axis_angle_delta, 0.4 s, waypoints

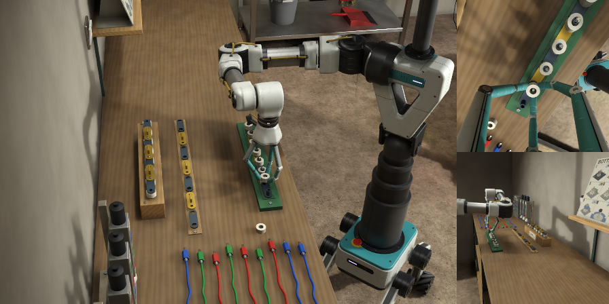R 491 -241 54, 0 0 -100, -71 70 0, 22, tips 0 -17 199, 15 9 199, -15 10 199. Base. Camera 1627 475 1185, -63 -48 -61, -60 80 0

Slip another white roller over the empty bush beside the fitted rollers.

position: 0.0 0.0 -1.2; gripper: 0.7; thumb: 0.0 0.9 -0.3; index: -1.4 -0.8 -0.5; middle: 1.3 -0.7 -0.4
base: 0.0 0.0 0.0
